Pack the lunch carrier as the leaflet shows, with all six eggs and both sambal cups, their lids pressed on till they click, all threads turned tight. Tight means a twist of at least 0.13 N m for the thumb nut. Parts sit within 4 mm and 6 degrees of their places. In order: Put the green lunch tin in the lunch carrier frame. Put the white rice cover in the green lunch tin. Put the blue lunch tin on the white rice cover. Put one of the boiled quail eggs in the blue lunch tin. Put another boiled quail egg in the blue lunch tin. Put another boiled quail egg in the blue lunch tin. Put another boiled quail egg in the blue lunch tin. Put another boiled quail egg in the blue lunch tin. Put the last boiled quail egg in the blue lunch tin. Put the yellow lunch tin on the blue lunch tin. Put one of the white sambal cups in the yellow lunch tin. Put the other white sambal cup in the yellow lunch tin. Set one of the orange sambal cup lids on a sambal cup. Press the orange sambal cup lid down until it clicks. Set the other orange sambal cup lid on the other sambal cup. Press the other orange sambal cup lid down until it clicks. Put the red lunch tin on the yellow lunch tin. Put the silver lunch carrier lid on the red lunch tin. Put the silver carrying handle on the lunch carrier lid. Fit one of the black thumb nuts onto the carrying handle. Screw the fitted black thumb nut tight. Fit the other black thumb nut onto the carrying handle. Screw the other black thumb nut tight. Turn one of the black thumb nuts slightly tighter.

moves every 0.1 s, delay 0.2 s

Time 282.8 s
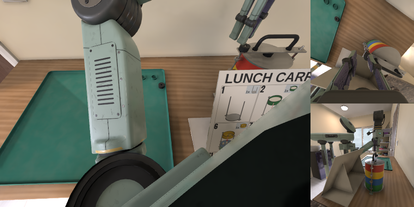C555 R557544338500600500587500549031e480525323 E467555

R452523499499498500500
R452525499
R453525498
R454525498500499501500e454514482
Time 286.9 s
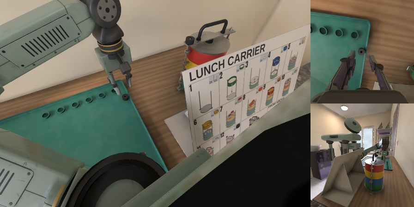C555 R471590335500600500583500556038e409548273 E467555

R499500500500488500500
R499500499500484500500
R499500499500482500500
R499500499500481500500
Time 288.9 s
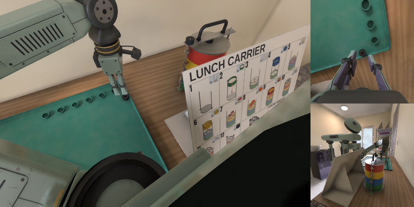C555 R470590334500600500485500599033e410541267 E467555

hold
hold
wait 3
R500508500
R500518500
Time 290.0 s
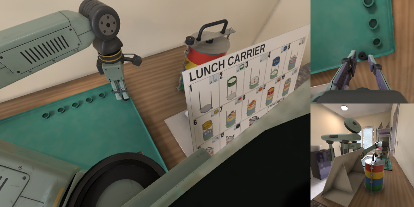C555 R470598334500600500483500598033e409543268 E467555

R500506500
R500502500
hold
R500500500500500501486
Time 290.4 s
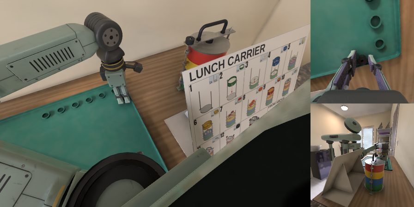C555 R470604334500600500483500598032e408546268 E467555

hold
R500500500500500500500
hold
hold
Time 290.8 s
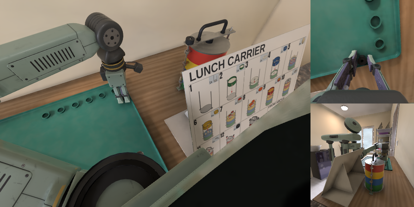C555 R469604334499600500483500598026e408546268 E467555

hold
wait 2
R500491500
R502482500
R507475500500498500500
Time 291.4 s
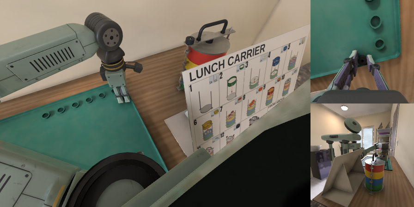C555 R469604334500600500483500598025e408546268 E467555

R514472500500495500500e507487508
R526469499500490500500e509492520
R537467499500487500500e515486527
R543468499500485500500e519484531
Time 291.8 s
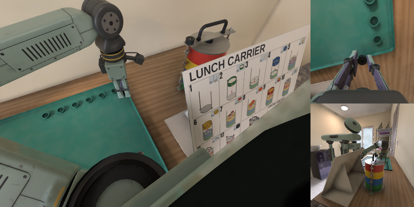C555 R471596334500600500481500598025e410541269 E467555

R545469499500484500500e521485534
R545470499500484500500e522491537
R544471499500485499500e525493538
R545471499500485499500e529491537
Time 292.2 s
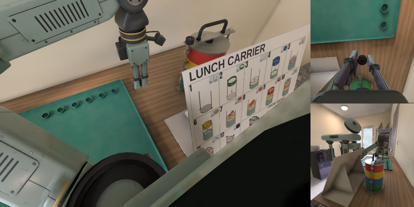C555 R489580334499600500459499591025e417535282 E467555

R545470500500484500500e532490536
R546471500500484500500e536490535
R546472501500484499500e538489531
R545474503500483499500e540490529
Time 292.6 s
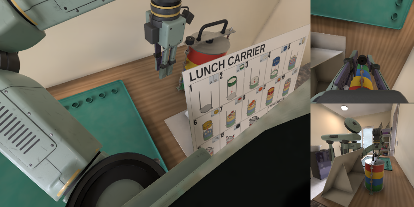C555 R506569333500600500442500582025e430531298 E467555

R547474505500483500500e545492530
R547476507500483500500e547491525
R547478510501482500500e548491521
R545483516501482499500e548494519
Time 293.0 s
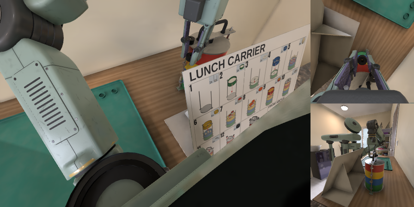C555 R528556335500600500422500563025e447527311 E467555

R544489522501482499500e547493514
R542495529500482499500e546496511
R540498534501481500500e546499510
R533501534501483500500e541502509
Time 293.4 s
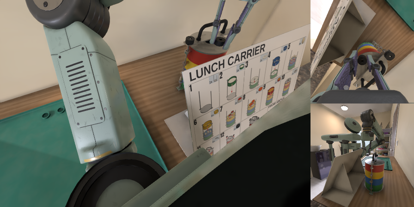C555 R547548341500600499409500541025e468523319 E467555

R527501532501485499500e536503507
R519502525501489499500
R510502517501493500500
R504501509
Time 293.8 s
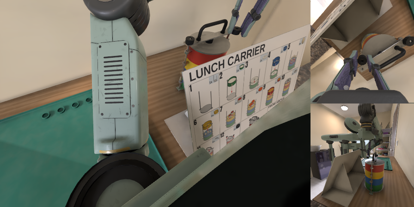C555 R562547354500600499401500517025e487524323 E467555

hold
hold
hold
hold
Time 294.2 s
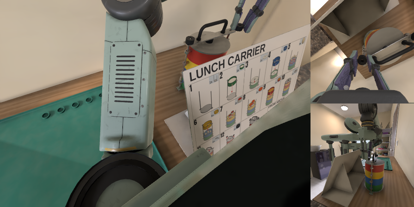C555 R565548359500600500401500510025e492524323 E467555

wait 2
R498500507
R496500513
R495500514
R496500511
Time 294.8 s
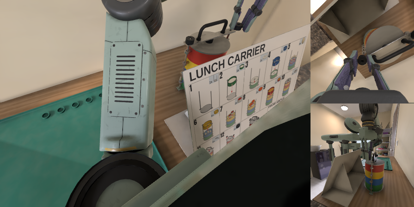C555 R565548361500600500401500511025e492524323 E467555

R497499506501500500500
hold
hold
R500500500
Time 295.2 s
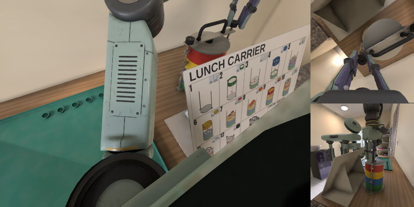C555 R563548364500600500401500511025e493525323 E467555

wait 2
R500501500
R500504500
R500506501
R500506501
R501506500
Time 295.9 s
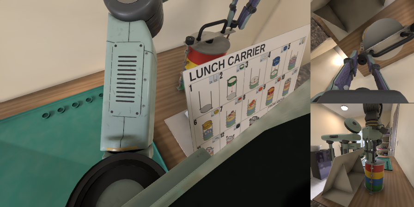C555 R563548364500600500401500511025e492525324 E467555

R500499500
hold
hold
hold
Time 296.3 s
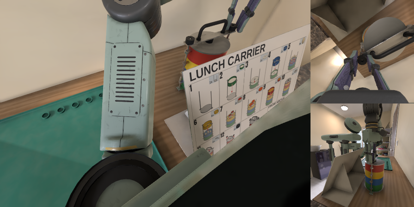C555 R563550364500600500401500511024e492526324 E467555

hold
hold
R501499500499500500500
R501496499
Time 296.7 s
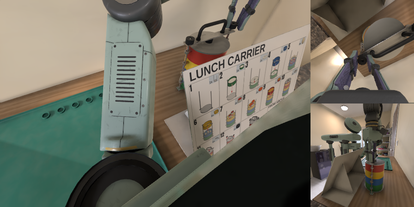C555 R563549364500600500401500511024e492525324 E467555

hold
hold
hold
hold
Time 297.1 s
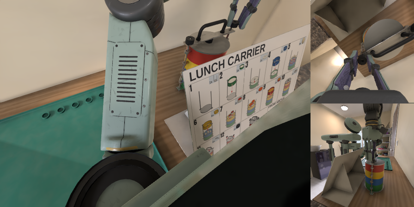C555 R564548364500600500401500511024e493525324 E467555

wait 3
R499501501
R499503501
R499505501
R499506501
R500500500
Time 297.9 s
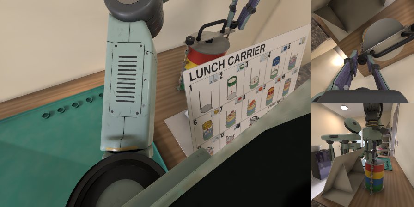C555 R563549364500600500401500511024e493525324 E467555

hold
hold
hold
hold
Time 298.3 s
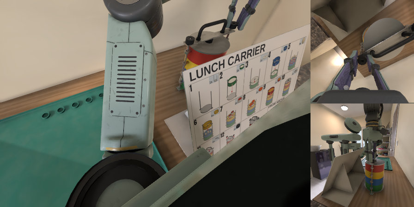C555 R563549364500600499401500511024e492526324 E467555

hold
hold
R500498500
R500496500
R500496499
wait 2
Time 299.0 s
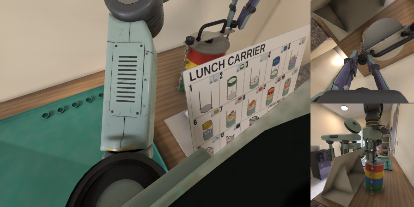C555 R563548364500600500401500511024e493525324 E467555

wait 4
R500501501
R500503502
R501505502
R501506501501500500500
R500506500
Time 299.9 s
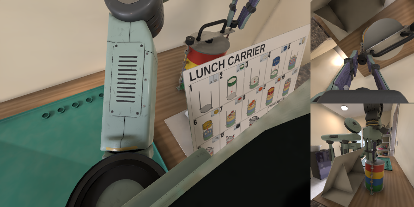C555 R563548364500600500401500511024e493525324 E467555

R500505500
R500503500
hold
hold
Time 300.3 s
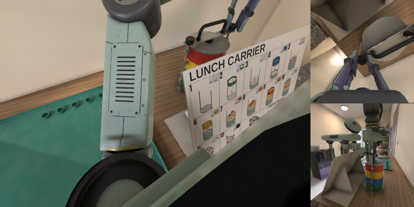C555 R563550365500600500401500511024e491526324 E467555

R500501500500500500510
R500501500500500500506
hold
hold
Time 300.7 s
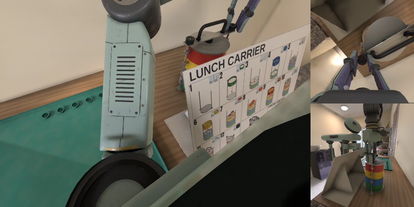C555 R563551365500600501401500511028e491526324 E467555

R500500501
R500500504
R500501505499500500500
hold
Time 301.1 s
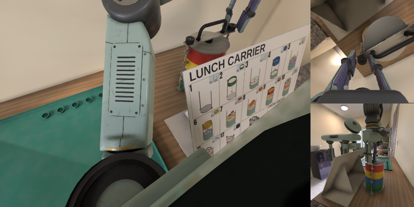C555 R563551365500600501401500511034e491526324 E467555

hold
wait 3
R500500500500500500490
hold
hold
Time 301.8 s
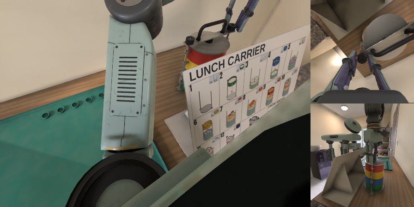C555 R563551366500600500401500511030e492527324 E467555

hold
hold
hold
R499500500500508500500
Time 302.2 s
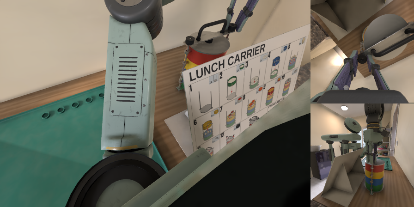C555 R563551366500600500401500511025e492527325 E467555

R499500500500528500500
R499500500500545500500
R499500500500553500500
R499500500500554500500
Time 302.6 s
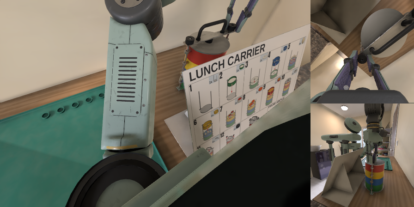C555 R563551366500600500407500536025e492527325 E467555

R499500500500554500500
R499500500500553500500e501503502
R499500500500554500500
R499500500500538500510e500498499
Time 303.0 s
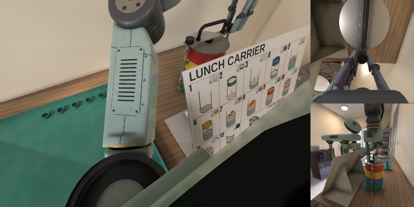C555 R563551366500600500450500587025e493530327 E467555

R499500500500496500506
R499500500500460500500
R500499500500445500500
R500499500500445500500
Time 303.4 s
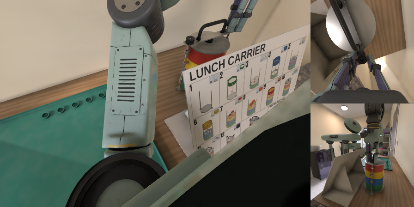C555 R563551366500600500482500598031e493530327 E467555

R500500500500444500500
R500500500500443500500
R500500500500444500500e500494497
R500500500500461500489
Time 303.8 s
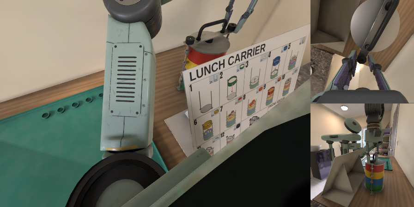C555 R563551366500600500416500554031e492526324 E467555

R500500500500504500500
R500500500500539500500
R500500500500555500500
R500500500500557500500
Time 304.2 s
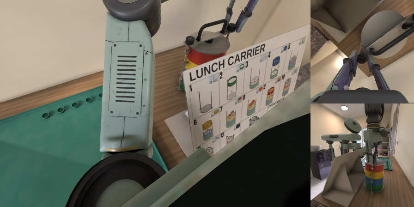C555 R563551366500600500405500530025e492525323 E467555

R500500500500557500500
R500500500500557500500
R500500500500557500500
R500500500500540500510
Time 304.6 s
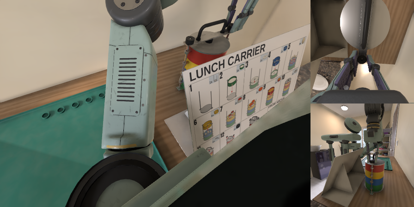C555 R563551366500600500457500590025e492529326 E467555

R500500500500498500506
R500500500500461500500
R500500499500446500500
R500500500500443500500
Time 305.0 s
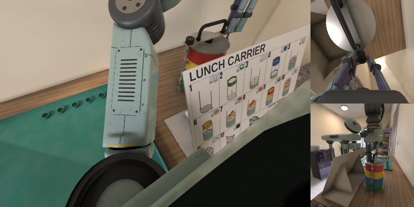C555 R563551366500600500491500600029e493531327 E467555

R500500500500444500500
R499500500500444500500
R499500500500444500500
R500500500500460500489
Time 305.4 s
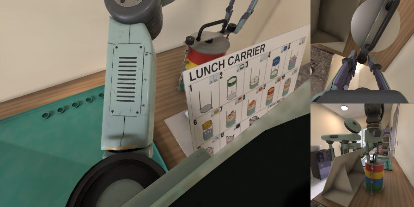C555 R563551366500600500416500555031e492527325 E467555

R501500500500503500500
R501500500500540500500
R500500500500555500500
R500500500500556500500
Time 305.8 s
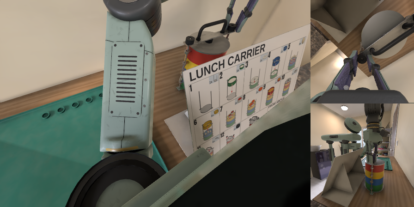C555 R563551366500600500405500530025e492525323 E467555

R500500500500556500500
R500500500500556500500
R500500500499557500500
R500500500499549500500
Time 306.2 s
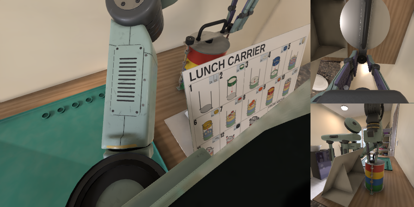C555 R563551366500600500456500590025e492528326 E467555

R500500500500527500500
hold
hold
R500500500500477500510
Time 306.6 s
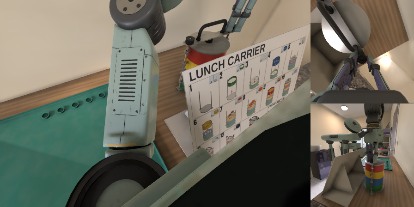C555 R563551366500600500510500600025e493531327 E467555

R500500500500454500506
R499500500500444500500
R499500500500445500500
R500500500500444500500
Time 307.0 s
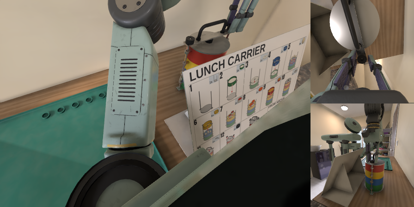C555 R563551366500600500478500598032e493530326 E467555

R500500499500443500500
R500500500500444500500
R500500500500452500489
R500500500500489500500e499502501
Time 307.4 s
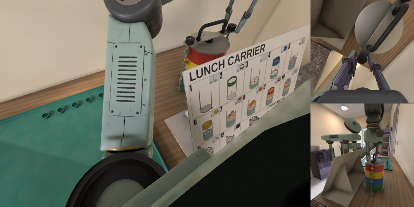C555 R563551366500600500409500542031e492526324 E467555

R500500500500531500500
R500500500500552500500
R500500500500557500500
R500500500500556500500
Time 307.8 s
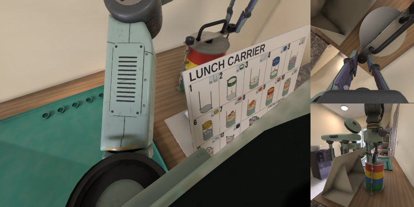C555 R563551366500600500406500533025e492526324 E467555

R500500500500557500500
R500500500500556500500
R500500500500549500510e501503502
R500500500500512500506
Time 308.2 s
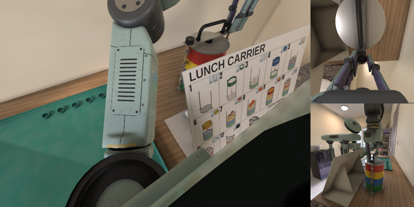C555 R563551366500600500460500592025e493530326 E467555

R500500500500470500500
R500500500499448500500
R500500500500443500500
R500500500500443500500
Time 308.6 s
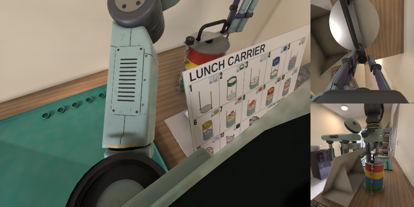C555 R563551366500600500470500595031e493530326 E467555

R499500500500444500500
R499500500500443500500
R500500499500452500489e498496497
R500500500500489500500
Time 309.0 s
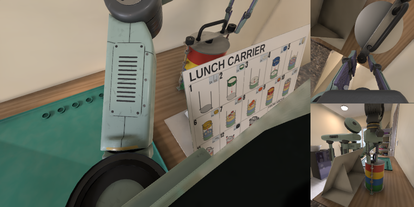C555 R563551366500600500409500542031e492526324 E467555

R500500500500530500500
R500500500500552500500
R500500500500555500500
R501501500500557500500
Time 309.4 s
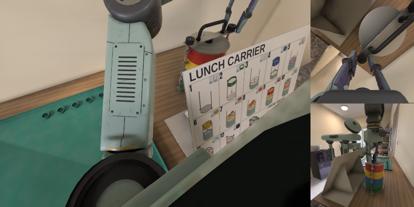C555 R563551366500600500410500543030e492526324 E467555

R500500500500557500500
R501500500500555500500
R501500500500548500505
R500500500500511500500e500498499
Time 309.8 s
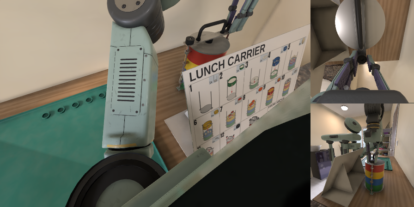C555 R563551366500600500471500596025e493530326 E467555

R500500500500470500500
R500500500500448500500
R500500500500443499500
R499500500500443499500
